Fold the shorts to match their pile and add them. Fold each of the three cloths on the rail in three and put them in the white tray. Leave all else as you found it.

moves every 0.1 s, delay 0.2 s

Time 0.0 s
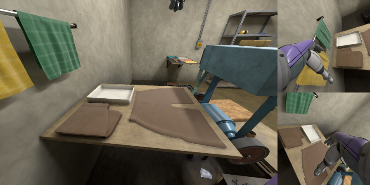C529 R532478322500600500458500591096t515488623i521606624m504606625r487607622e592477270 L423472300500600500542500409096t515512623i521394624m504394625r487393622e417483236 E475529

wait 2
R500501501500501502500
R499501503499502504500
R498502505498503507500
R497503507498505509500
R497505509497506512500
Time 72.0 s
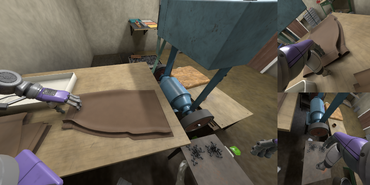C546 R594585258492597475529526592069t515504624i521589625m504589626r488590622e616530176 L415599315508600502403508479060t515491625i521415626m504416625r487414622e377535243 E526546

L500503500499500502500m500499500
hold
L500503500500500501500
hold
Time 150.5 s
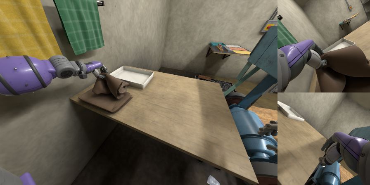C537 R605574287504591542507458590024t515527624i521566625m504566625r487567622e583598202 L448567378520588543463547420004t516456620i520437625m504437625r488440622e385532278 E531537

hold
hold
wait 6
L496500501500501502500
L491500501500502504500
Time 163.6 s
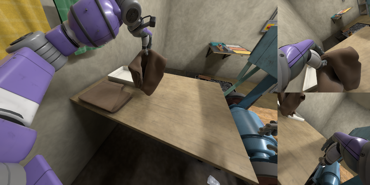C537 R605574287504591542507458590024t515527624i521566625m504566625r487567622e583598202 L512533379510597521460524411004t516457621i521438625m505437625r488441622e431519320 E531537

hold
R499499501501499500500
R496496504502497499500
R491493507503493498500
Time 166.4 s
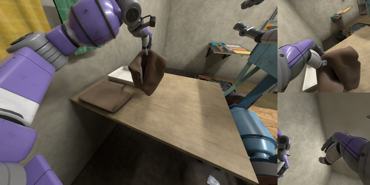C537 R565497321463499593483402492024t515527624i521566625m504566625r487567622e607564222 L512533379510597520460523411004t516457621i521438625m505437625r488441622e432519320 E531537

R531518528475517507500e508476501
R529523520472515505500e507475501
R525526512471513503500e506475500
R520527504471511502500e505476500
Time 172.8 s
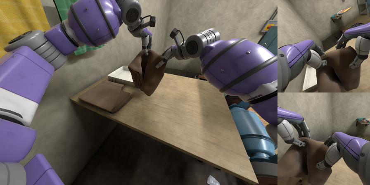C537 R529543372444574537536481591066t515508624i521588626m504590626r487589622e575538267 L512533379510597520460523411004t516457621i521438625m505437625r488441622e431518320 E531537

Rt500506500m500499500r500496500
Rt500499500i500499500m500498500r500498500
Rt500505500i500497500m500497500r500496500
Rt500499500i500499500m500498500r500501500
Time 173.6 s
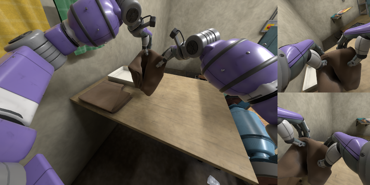C537 R529543372444574537536481591049t515515625i521579626m504579626r487579622e575538267 L512533379510597520460523411004t516457621i521438625m505437625r488441622e431518320 E531537

Rt500504500i500494500m500494500r500495500
Rt500504500i500494500m500494500r500495500
Rt500505500i500494500m500494500r500495500
Rt500505500i500494500m500494500r500495500
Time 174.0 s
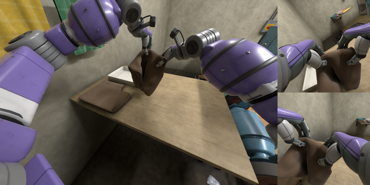C537 R529543372444574537536481591036t515520625i521572626m504571626r487572622e575538267 L512533379510597520460523411004t516457621i521438625m505437625r488441622e431518320 E531537

Rt500505500i500494500m500494500r500495500
Rt500505500i500493500m500494500r500495500
Rt500505500i500493500m500494500r500495500
Rt500505500i500493500m500494500r500495500
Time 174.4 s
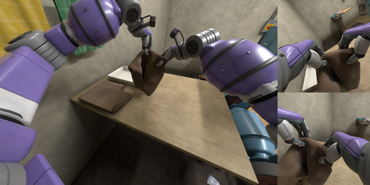C537 R529543372444574537536481591023t515526625i521564626m504564626r487566622e575538267 L512533379510597520460523411004t516457621i521438625m505437625r488441622e431518320 E531537

Rt500506500i500493500m500494500r500495500
Rt500506499i500493499m500494499r500495500
Rt500506500i500492499m500494500r500494500
Rt500507499i500492498m500494499r500494500
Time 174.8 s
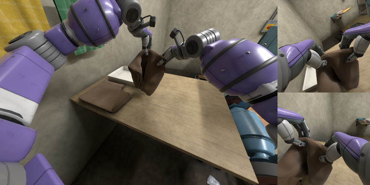C537 R529543372444574537536481591010t515531625i521556626m504556626r487559622e575538267 L512533379510597520460523411004t516457621i521438625m505437625r488441622e431518320 E531537

Rt500503499m500494499r500494500
Rt500510497i499494498m500497498r500493500
Rt502523493i498488496m501494497
Rt503534487i497482492m501492495
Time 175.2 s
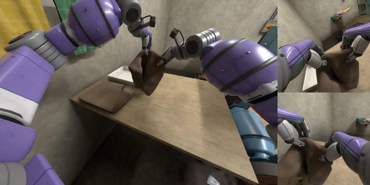C537 R529543372444574537536481591006t515531626i522552626m503552626r487552622e575538267 L512533379510597520460523411004t516457621i521438625m505437625r488441622e431518320 E531537

Rt504537484i497479490m501490494
hold
hold
Rm502490495
Ri497479490
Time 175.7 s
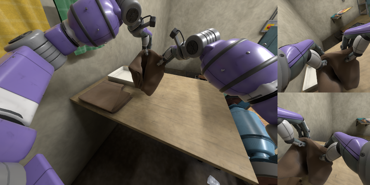C537 R529542372444574537536481591003t515533625i522552626m503551626r487549623e575538267 L512533379510597520460523411004t516457621i521438625m505437625r488441622e431518320 E531537

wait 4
R503497498499501499500 L502498498500501499500
R506493495498502497500 L505495497499502497500
R510489492498502495500 L509493495497502495500
R513487490497502494500 L512492493496502494500
R515485489496503493500 L514491492496503493500
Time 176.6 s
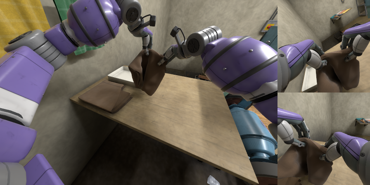C537 R530541371446576537537482591003t515533625i522552626m504551626r487549623e576537266 L513533378512597520459523412004t516457621i521438625m505437625r488441622e431518319 E531537

R515484489496503493500 L514490492497503492500
R515484489496503493500 L514490492497503492500
R515483488496503492500 L514490491496504492500
R516483488496503492500 L515490491495504493500
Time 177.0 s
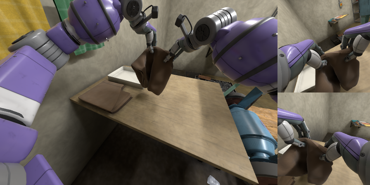C537 R536536367455582535539483590003t515533625i522552626m504551626r487549623e579531265 L519529375523596514458522412004t516457621i521438625m505437625r488441622e433518320 E531537

R516484489495503492500 L515489491495503493500
R516483489495503493500t504536484 L516489491496503492500
R515483489495503493500 L515489492496503492500
R515483489495503493500 L515489492495503493500
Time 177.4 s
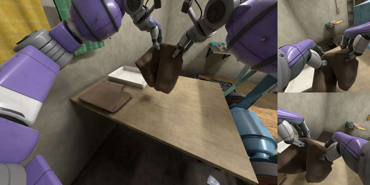C537 R544529362467589532541484590003t515533625i522552626m504551626r487549623e580523263 L526525371534594506456521413004t516457621i521438625m505437625r488441622e435518321 E531537

R515483488495503492500e500478494 L517489492495503493500
R516486488495503492500 L517492491496503492500e505500501
R516488489495503493500 L517496491496503492500e504500501
R516490489495503493500 L517498491495504493500
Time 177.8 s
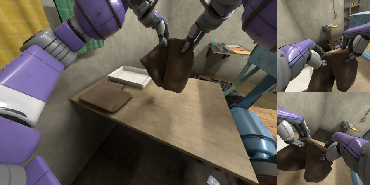C537 R551522357478594526544485589003t515533625i522552626m504551626r487549623e580515261 L533520367544590498454521413004t516457621i521438625m505438625r488441622e439518322 E531537

R516492488495504493500 L517500491494504493500
R516493488494504492500 L517501490494503492500
R516493489494503492500 L518501490494503492500
R516495489495503493500m501489494 L518501490495503493500
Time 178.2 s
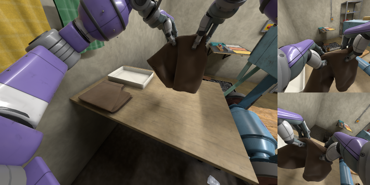C537 R558518352489597520547487587003t515533625i522552626m504551626r487549623e581509259 L541519363553584490452519414004t516457621i521438625m505438625r488441622e441519322 E531537

R516496489495503494500 L518502491495503493500
R512497491496503494500 L515502492496503494500
R508498494497502496500 L510502494497502496500
R504499497498501498500 L504500497
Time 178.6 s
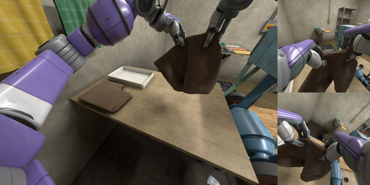C537 R565515347500599513549489586003t515533625i522552626m504551626r487549623e581506258 L549519358561577481450518415004t516457621i521438625m505438625r488441622e444522324 E531537

hold
hold
R500500500
L500500500
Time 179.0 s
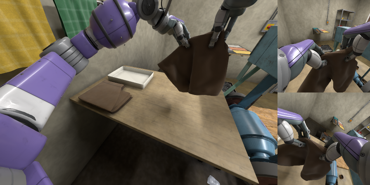C537 R568515345504599510551489586003t515533625i522552626m504551626r487549623e580505258 L552520357563574478449517415004t517457621i521438625m505438625r488441622e445523324 E531537

hold
hold
hold
hold
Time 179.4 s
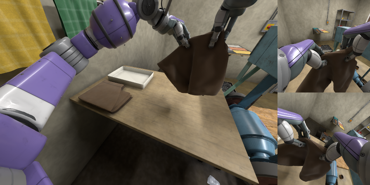C537 R568515345504599510551489586003t515533625i522552626m504551626r487549623e580505258 L552520357563574478449517415004t517457621i521438625m505438625r488441622e445523324 E531537

hold
hold
hold
hold
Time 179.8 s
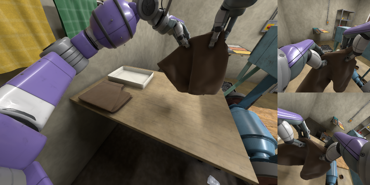C537 R568515345504599510551489586003t515533625i522552626m504551626r487549623e581505258 L552520357563574478449517415004t517457621i521438625m505438625r488441622e445523324 E531537

hold
hold
hold
hold
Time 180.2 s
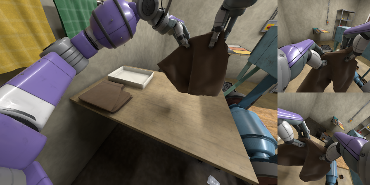C537 R568515345504599510551489586003t515533625i522552626m504551626r487549623e581505258 L552520357563574478449517415004t517457621i521438625m505438625r488441622e445523324 E531537

hold
hold
hold
hold
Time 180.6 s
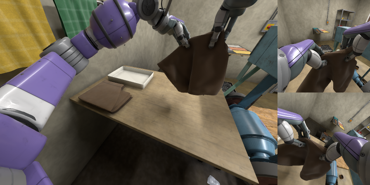C537 R568515345504599510551489586003t515533625i522552626m504551626r487549623e581505258 L552520357563574478449517415004t517457621i521438625m505438625r488441622e445523324 E531537

hold
hold
hold
Lm500508497
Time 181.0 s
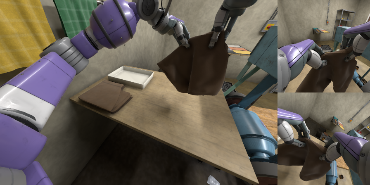C537 R568515345504599510551489586003t515533625i522552626m504551626r487549623e581505258 L552520357563574478449517415004t517457621i521438625m505438625r488441622e445523324 E531537

Lt501488495i500511496m500504498r500497500
Lt499507501i500498500m499495500r500490500
Lt499522503i500489500m499488500r500486500
Lt499525503i500487501m500488501r500488500
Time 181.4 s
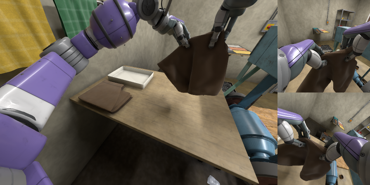C537 R568515345504599510551489586003t515533625i522552626m504551626r487549623e581505258 L552520357563574478449517415005t517457621i521437625m505437625r488439622e445523324 E531537

Lt499521502i500489501r500492500
Lt500508500i500496500m500497500
Lt500501500
hold
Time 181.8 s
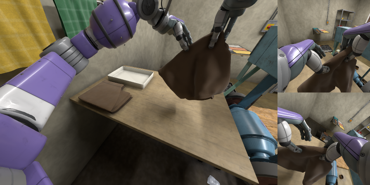C537 R568515345504599510551489586003t515533625i522552626m504551626r487549623e581505258 L552520357563574478449518416043t515483625i521424626m504425626r488425622e445523324 E531537

Lt500505500i500494500m500494500r500494500
Lt500511500i500489500m500489500r500488500
Lt500515500i500484500m500484500r500485500
Lt500512500i500488500m500488500r500488500
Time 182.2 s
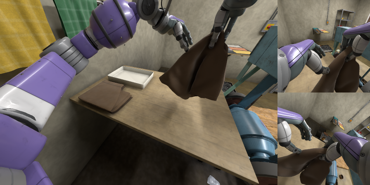C537 R568515345504599510551489586003t515533625i522552626m504551626r487549623e581505258 L552520357563574478449518415049t515485624i521421625m504421625r488421622e445523324 E531537

Lm500493500
Lt500503500
hold
hold
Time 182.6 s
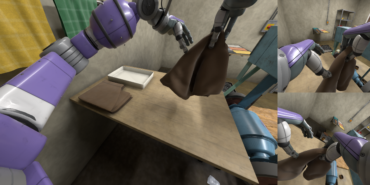C537 R568515345504599510551489586003t515533625i522552626m504551626r487549623e581505258 L552520357563574478449517415077t515499624i521407625m504407625r488407622e445523324 E531537

hold
hold
hold
hold
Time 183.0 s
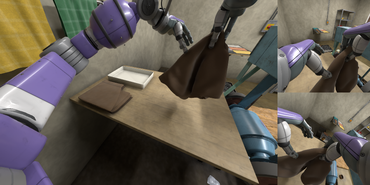C537 R568515345504599510551489586003t515533625i522552626m504551626r487549623e581505258 L552520357563574478449517415078t515500625i521407625m504407625r488407622e445523324 E531537

hold
hold
hold
hold
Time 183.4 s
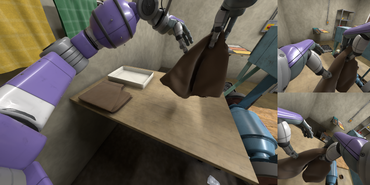C537 R568515345504599510551489586003t515533625i522552626m504551626r487549623e581505258 L552520357563574478449517415078t515500625i521407625m504407625r488407622e445523324 E531537

hold
hold
hold
hold
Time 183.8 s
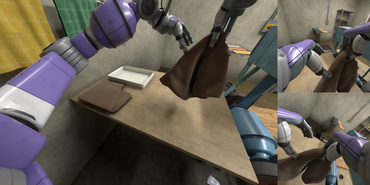C537 R568515345504599510551489586003t515533625i522552626m504551626r487549623e581505258 L552520357563574478449517415078t515500625i521407625m504407625r488407622e445523324 E531537

hold
hold
hold
hold
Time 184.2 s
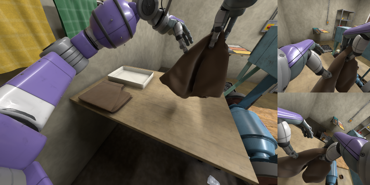C537 R568515345504599510551489586003t515533625i522552626m504551626r487549623e581505258 L552520357563574478449517415078t515500625i521407625m504407625r488407622e445523324 E531537

hold
hold
hold
hold
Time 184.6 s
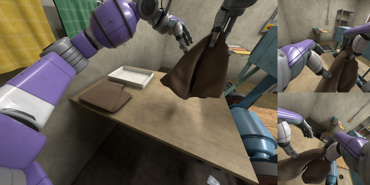C537 R568515345504599510551489586003t515533625i522552626m504551626r487549623e581505258 L552520357563574478449517415078t515500625i521407625m504407625r488407622e445523324 E531537

hold
hold
hold
hold
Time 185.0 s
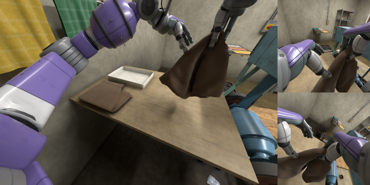C537 R568515345504599510551489586003t515533625i522552626m504551626r487549623e581505258 L552520357563574478449517415078t515500625i521407625m504407625r488407622e445523324 E531537

hold
hold
hold
hold
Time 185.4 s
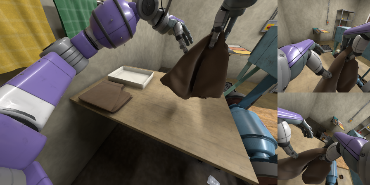C537 R568515345504599510551489586003t515533625i522552626m504551626r487549623e581505258 L552520357563574478449517415078t515500625i521407625m504407625r488407622e445523324 E531537

hold
hold
hold
hold
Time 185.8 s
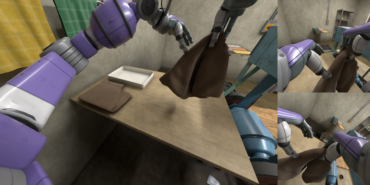C537 R568515345504599510551489586003t515533625i522552626m504551626r487549623e581505258 L552520357563574478449517415078t515500625i521407625m504407625r488407622e445523324 E531537

hold
hold
hold
hold
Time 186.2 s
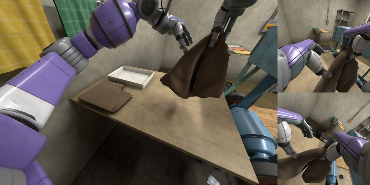C537 R568515345504599510551489586003t515533625i522552626m504551626r487549623e581505258 L552520357563574478449517415078t515500625i521407625m504407625r488407622e445523324 E531537

hold
hold
hold
hold
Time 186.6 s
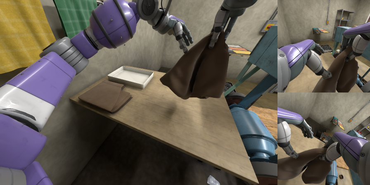C537 R568515345504599510551489586003t515533625i522552626m504551626r487549623e581505258 L552520357563574478449517415078t515500625i521407625m504407625r488407622e445523324 E531537

hold
hold
hold
hold
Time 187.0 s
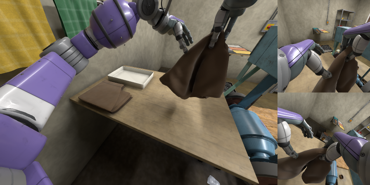C537 R568515345504599510551489586003t515533625i522552626m504551626r487549623e581505258 L552520357563574478449517415078t515500625i521407625m504407625r488407622e445523324 E531537

hold
hold
hold
hold
